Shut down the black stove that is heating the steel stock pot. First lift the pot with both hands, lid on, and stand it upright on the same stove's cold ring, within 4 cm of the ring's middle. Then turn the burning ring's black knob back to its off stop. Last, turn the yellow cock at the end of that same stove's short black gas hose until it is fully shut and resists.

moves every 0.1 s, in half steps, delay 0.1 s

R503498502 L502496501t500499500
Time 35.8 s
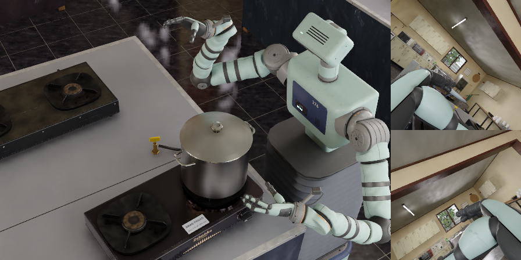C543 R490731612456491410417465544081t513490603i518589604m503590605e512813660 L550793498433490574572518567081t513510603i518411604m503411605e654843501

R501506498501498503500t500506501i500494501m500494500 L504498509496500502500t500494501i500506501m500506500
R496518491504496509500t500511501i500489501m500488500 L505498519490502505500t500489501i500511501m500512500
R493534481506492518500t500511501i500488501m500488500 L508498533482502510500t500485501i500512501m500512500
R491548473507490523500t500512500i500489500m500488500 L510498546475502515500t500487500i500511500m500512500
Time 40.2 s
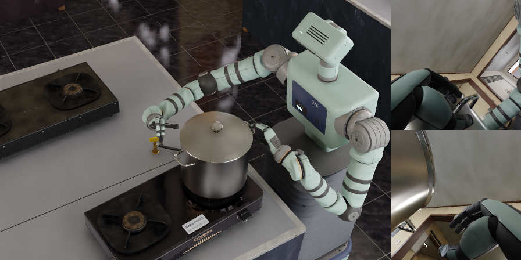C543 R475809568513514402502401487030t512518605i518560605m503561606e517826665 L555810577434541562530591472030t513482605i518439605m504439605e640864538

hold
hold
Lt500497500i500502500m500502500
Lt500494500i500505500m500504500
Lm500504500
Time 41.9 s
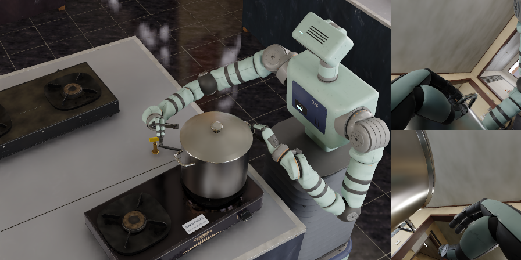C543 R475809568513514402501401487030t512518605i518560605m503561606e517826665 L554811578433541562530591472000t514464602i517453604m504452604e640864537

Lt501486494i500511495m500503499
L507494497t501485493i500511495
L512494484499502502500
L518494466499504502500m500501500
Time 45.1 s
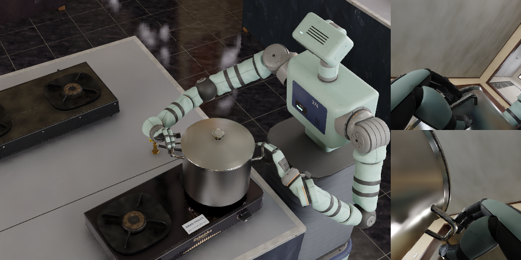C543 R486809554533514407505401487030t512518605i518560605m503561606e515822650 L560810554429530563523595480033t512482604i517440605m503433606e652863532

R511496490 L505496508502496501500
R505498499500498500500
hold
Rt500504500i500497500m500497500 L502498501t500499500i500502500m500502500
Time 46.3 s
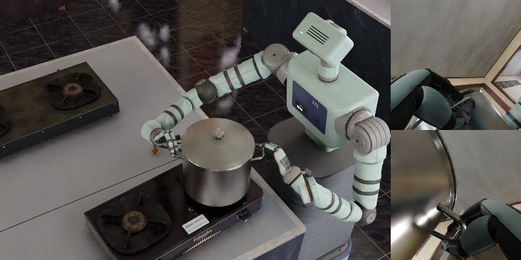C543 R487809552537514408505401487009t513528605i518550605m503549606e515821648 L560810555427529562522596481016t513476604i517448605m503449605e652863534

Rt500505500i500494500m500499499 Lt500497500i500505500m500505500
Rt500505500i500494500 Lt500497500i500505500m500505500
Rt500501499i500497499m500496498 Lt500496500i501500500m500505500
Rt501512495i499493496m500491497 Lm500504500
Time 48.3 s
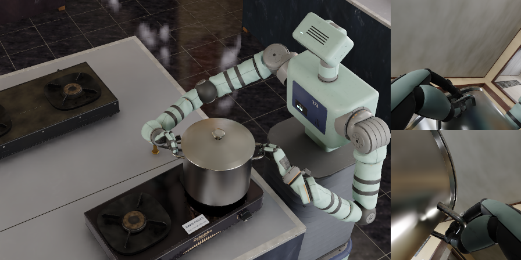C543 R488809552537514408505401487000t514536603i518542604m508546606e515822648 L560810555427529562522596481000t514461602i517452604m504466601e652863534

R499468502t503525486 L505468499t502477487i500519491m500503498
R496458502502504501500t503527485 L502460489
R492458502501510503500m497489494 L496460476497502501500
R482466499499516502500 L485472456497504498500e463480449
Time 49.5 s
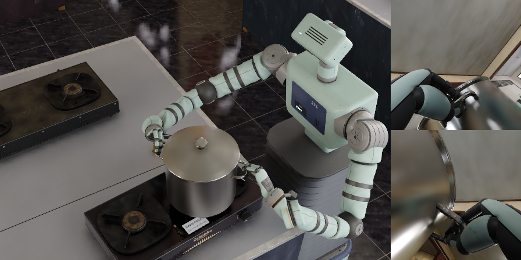C543 R472803546501514401500401486000t515534604i517540603m507544605e516824648 L540804523432533565524594478000t514461603i517456603m504467601e629850510

R479490492500526500500 L453490427500502500500t501476487m500505497
R479490492500526500500 L450490428502502501500m500505496
R482488491500526500500 L450488428501502503500
R485488491500526500500 L451486430e426438483
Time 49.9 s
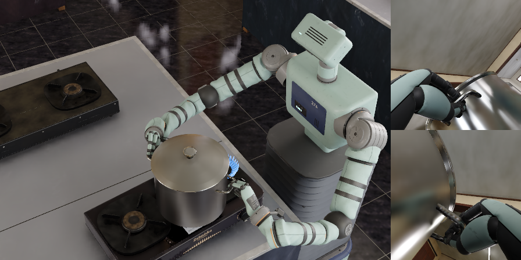C543 R467803543483514403497401486000t515534604i517540603m507543605e519828645 L528804507434532568523595478000t514462603i517457603m504466602e616839504

R486488492499524502500 L453486434499500502500e417434494
R490488494499520502500t504529484 L460488443e417432499
R491488495502518501500 L465488453500500500500e429426497
R494488499502514501500 L475488464500500500500m500507495e446426493
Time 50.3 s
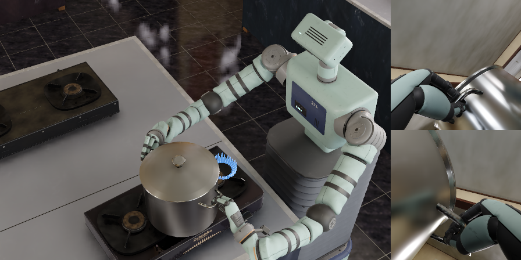C543 R463804540467514407495401487000t515534604i517540603m507543605e523831640 L517805494435531569521595478000t513462603i517457603m504466602e600826504

R499488502500510500500t504529484 L486486477t504474485e460436492
R501488505 L497486489e477458495
Le490478494
hold
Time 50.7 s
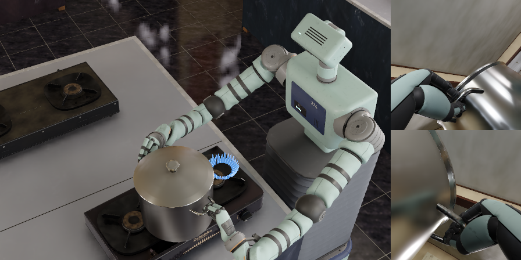C543 R462804538461514409495401487000t515534604i517540603m507543604e524833638 L513805489435531570521595478000t513462603i517456603m504466602e595818504

hold
Rm497491495
Rt505530483 Le486486503
Rm498492495 Le479486511
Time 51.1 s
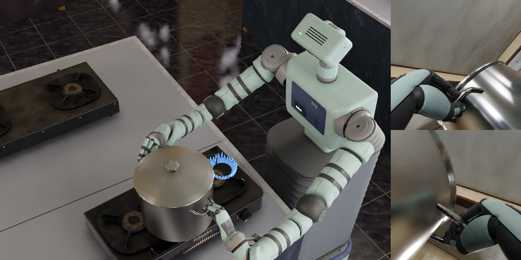C543 R462804538461514409494401487000t515534604i517540603m504542605e524832638 L513805489435531569522595477000t513462603i517456603m504466602e594819504

R501486510m501494497 Le479486508
R495488511500502500500t504530483i499486492 L503486502500496500500
R490488513 L493488500499492502500
R483488513500504500500 L482488499499484502500
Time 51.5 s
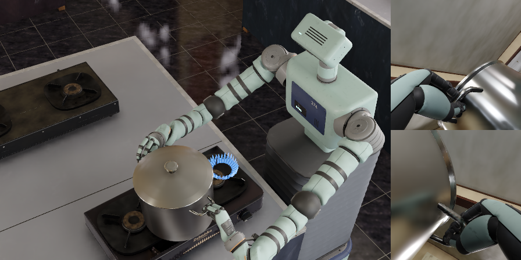C543 R461804539460514409494401487000t516534603i517541603m504542604e524832638 L511805489434531568522595478000t513462603i517456603m504466602e592818507

R475488515502506501500 L473488498500478500500
R466488517502506501500 L463488499500474500500
R460490520500508500500t503529484 L455488501499470502500
R456490522500508500500 L449488499499466502500
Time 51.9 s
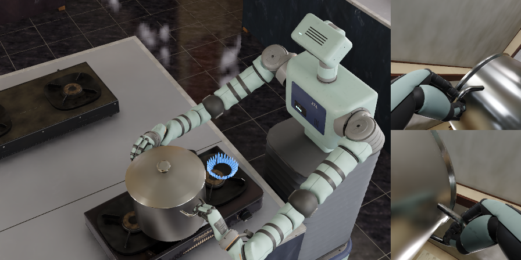C543 R454804540457514411494401487000t516534603i517541603m504542605e523829635 L502805489424531557525595482000t513462603i517456603m504466602e589820511

R454490521500508500500 L444488496499462502500
R454488521500510500500 L445488495500462504500
R459490522500510500500 L446488493502464508500t504475485
R463490522502508501500t502529484 L451488491504468509500
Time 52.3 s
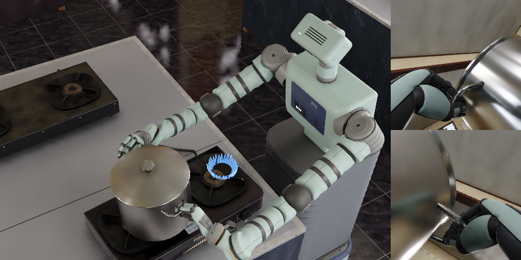C543 R443805543451513414493401488000t516534603i517541603m504542605e521823631 L487806488412530537527596488000t513461603i517456603m504465602e584819517

R467490520503508499500 L460488492502470508500
R472490518501506498500 L471490494500474507500m500505497
R482494517500504500500 L481494493500480507500
R491498515t501529484 L491496492501486505500
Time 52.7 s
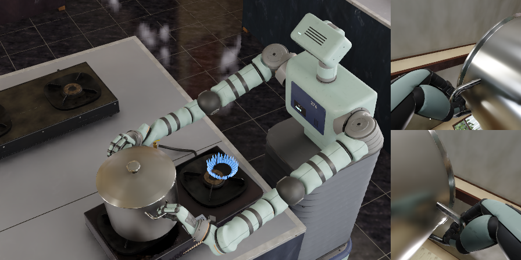C543 R436806544447514416493401488000t516534603i517541603m504542605e519815626 L476807487405524521523597495000t513460602i517456603m504464603e580813518

R498502515 L503498495
R504500516501502498500 L514498497500494500500
R507504516t500528484m500492496 L515502498
R506502518 L514500497
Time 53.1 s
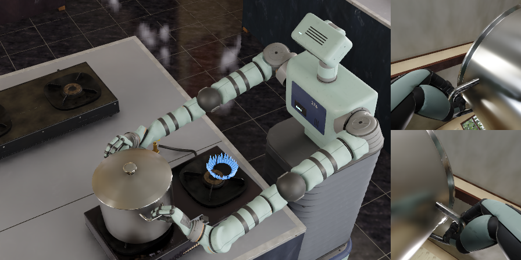C543 R434809545446513417493401489000t517535603i517542604m504544605e519810622 L474810486404522516522598496000t513460602i517455604m504464603e580808516

R505498515
Rt499528484 Lm500506496
Ri499482491m502492496
Rt499524487i499483491 Lt504477487i499514493
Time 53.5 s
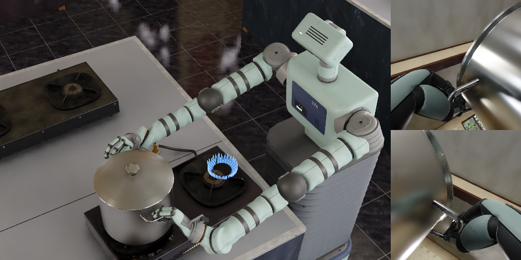C543 R435810545446514417493401489000t517537603i517543604m502542605e519811623 L474810486404522516522598496000t513460602i517455604m504464603e581807515

Rt498512495i499491496m501496498 Lt502488495i500507497m500503499
Rt499500500i500500499m500500499 Lt500501500i499500500m500500501
Rt499499500i500501500 Li498499500m500499500
Rt499498500i500502500m499502500 Lt499501500i499498500m500498500
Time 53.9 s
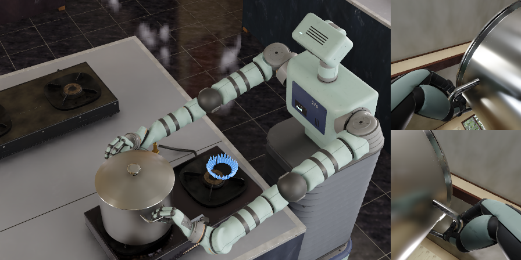C543 R435810545446514417493401488000t519536603i517544604m503543605e519811623 L474810486404522516522598496000t514462603i518454604m504464604e581807515

Rt499498500i500502500m499502500 Lt499502500i500498500m500497500
Rt498498499i500502499m499504500 Lt499503500i500497500m500496500
Rt495490500i500509499m500512500 Lt499513501i500490501m500485502
Rt493482500i500516499m501512499 Lt498523501i500484501m500473502
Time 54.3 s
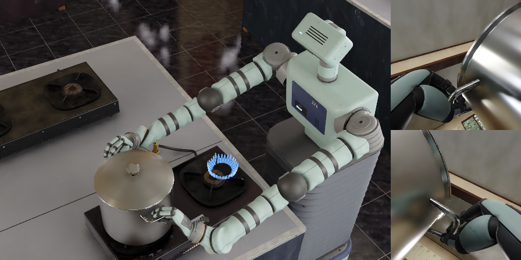C543 R434810546446514417492401488004t519531603i518549605m502546605e519810623 L474810486404522516522597496000t514462602i518451604m504462602e581807515

Rt493479500i500518499m501515500 Lt498523502i500485501m499474501
Rt497489501i500509501 Lt500513501i500491500m499482500
Rt499497501i500502501m501506501 Li500498500m499495500
Ri500498501 Li500501500m500500501
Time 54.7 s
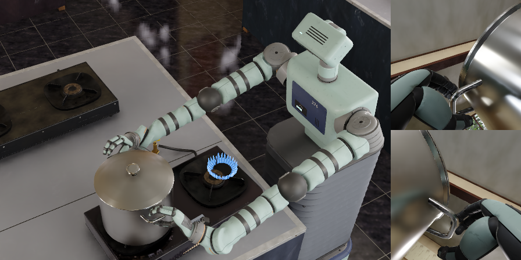C543 R434809546446514417492401488038t512513604i518565605m503562605e519810623 L475810485404522515522598497037t512484604i518436605m504435604e581807514

Rm501501500 Lm500502501
hold
Rt500501500
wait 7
R509494508 L517496499e500530516
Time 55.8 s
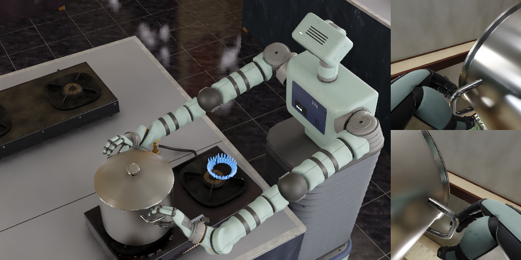C543 R434809546446514417492401488036t513515605i518563605m504563605e519810623 L475810485404522515522597497035t513485604i518437605m503436605e581807514

R511496513500502500500 L534496490e505562531
R511496521500504500500 L548496487e510568530
R512494526499506502500 L554494484
R515494525499506502500 L557494483502502501500
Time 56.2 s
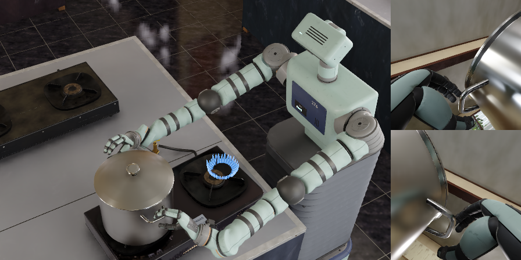C543 R435809549444514418492401488035t513515605i518563605m504563605e520821630 L481810482404523516523597497035t513485604i518437605m503436605e583821521

R513494524500504500500 L559496487504502498500
R512496523500504500500 L562498493511506493500
R512496523499504502500t500501500 L566500503521510489500m500501500
R512496523500504500500t500503499i500499500 L571504510525512485500t500497500i500502500
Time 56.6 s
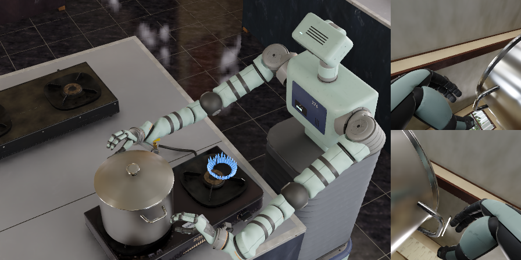C543 R437809554441514420492401488035t513515605i518563605m504563605e521828637 L494810480405526520527596502035t513485604i518437605m503436605e589833524

R512496523502504501500t501509499i500496500m500498500 L573504514528514482500t500491498i500506499m500503499e551554496
R515496525506504501500t500503499i500499500m500499500 L572504516530514481500t500497500i500502500m500501500e568552480
R519498526511502502500t500507499i500496500m500497500 L568506518532514482500t500491498i500506499m500504499e577544470
R523500528515500502500t500497500i500501500m500499500 L564506518532512482500t500503501i500498501m500500501e579534466
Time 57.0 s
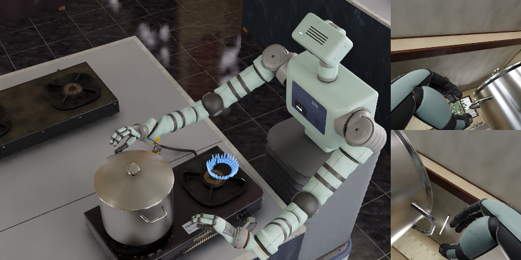C543 R439810559439517423492401485028t513521604i518561605m504562605e523833644 L510812483412533535541589519027t513479604i518440605m504438605e604845521

R525504529521498501500 L561508519530512481500e572528471
R525504532521498501500i500501500 L558510521530512481500
R527502533521498501500 L553510521531510479500i500499500
R527502533522498502500 L550510518531508479500
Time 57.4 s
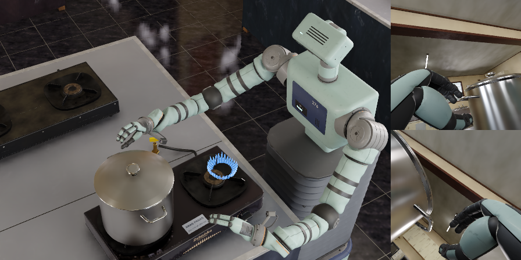C543 R444811565439527426493405471030t513518604i518561605m504561605e522833659 L523815488421536549556576535030t513481604i518439606m503439606e619851517

R527504533522498502500 L549512520531508479500
R528502531520498503500 L546512521531508479500
R528504531521498504500 L544512520531506479500
R528504531522500502500 L540512519531506479500
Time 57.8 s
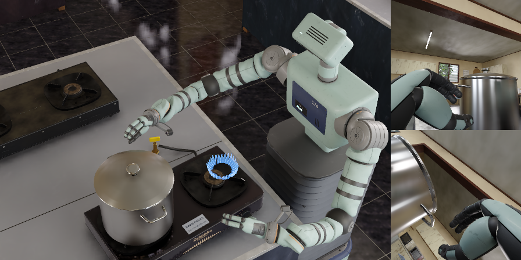C543 R450813572439538431495411456031t513518604i518561605m504561605e520828673 L533818493429535562568555547030t513482605i518439605m503439606e631854515

R527504533521500501500 L537514520531504479500e538506500
R527502533521498501500 L536516522531502479500
R527502533522498502500 L533516522531502479500
R528504531522498502500 L531516521531502479500
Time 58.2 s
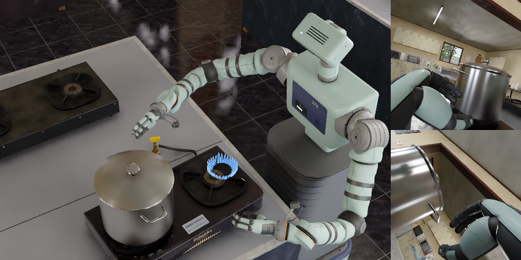C543 R455815580438548438496419442031t513518604i518561605m504561605e519817686 L541822498436529571576531556030t513482605i518439605m503439606e640855515

R528504531521498501500 L530518520531502479500
R526502530521498501500 L525518520531500479500
R526502530522500502500 L525518520532498478500
R528504531522500502500 L524520519531498477500e531498500
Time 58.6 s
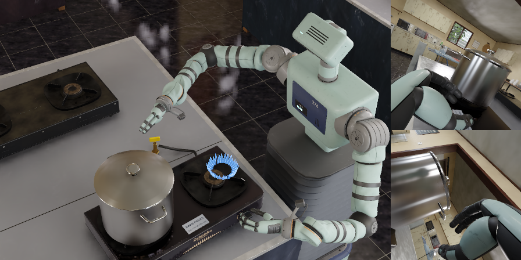C543 R461816587438557446497429429031t513518604i518561605m504561605e520805694 L547826502440521577579504561030t513482605i518439605m503439606e649855514

R528504531523498500500 L523522521530498478500
R526504530522498499500 L521522520530496478500
R528504531521498501500 L519522519530496478500
R528504531522500502500 L516524519530496478500
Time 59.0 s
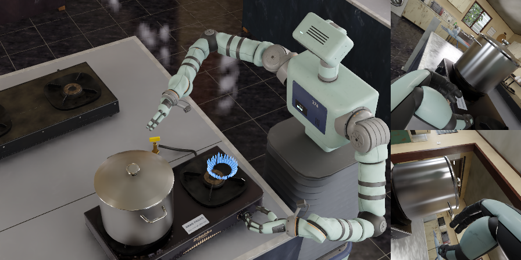C543 R467818594438565456498442419031t513518604i518561605m504561605e521792700 L552831507441513579576476561030t513482605i518439605m503439606e656854515

R528504531522500502500 L516524519530494478500
R528504531522498502500 L515526521530492478500e519500507
R528504531521498501500 L514526520530492478500e516502508
R527506533522500499500 L512526519530492478500e516498505
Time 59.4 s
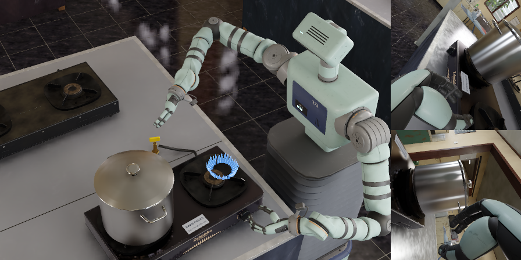C543 R472820601437570466499456410031t513518604i518561605m504561605e525781704 L555837511438505578567451556030t513482605i518439605m503439606e661854516

R526506530523500500500 L512528519528492477500e517498503
R525508529522498502500 L511528516528490477500
R523514531522498499500 L511530516530490478500
R522518530522498499500 L510528518528488477500
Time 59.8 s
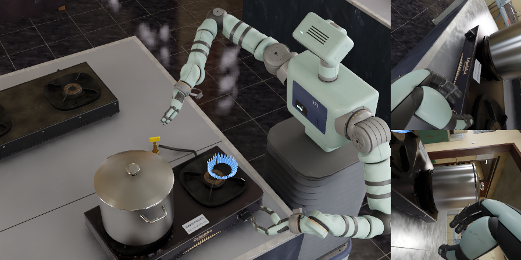C543 R477823608436574478500472404031t513518604i518561605m504561605e528774706 L557844515433499574553429546030t513482605i518439605m503439606e665853517

R518522528522496499500 L507528519528488477500
R513528529521496496500 L508530517527488479500
R507536527521494496500e499490497 L507532516527488479500e505504510
R500544523519494495500 L507532516528486477500e504504509
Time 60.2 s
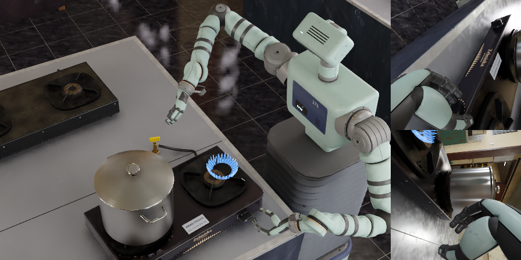C543 R481829615438578488503487401031t513518604i518561605m504561605e529771707 L558851518426495567536413534030t513482605i518439605m503439606e668853518

R495550520518494494500 L507532516528486477500e503502507
R490552520516492493500 L507532516525486478500e503504507
R488550516513492494500 L504532516525484478500
R488544512510494495500 L503528514521486480500
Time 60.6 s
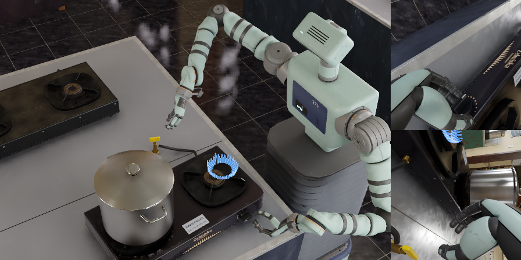C543 R479841619442581495508500400031t513518604i518561605m504561605e527773704 L559859521418496557517403517030t513482605i518439605m503439606e669854520

R491538511508496495500 L505522510519488484500
R495528509507496497500 L505518508516490486500
R496518507505496499500 L505516508514492488500
R498508503504498498500 L503510507510494492500
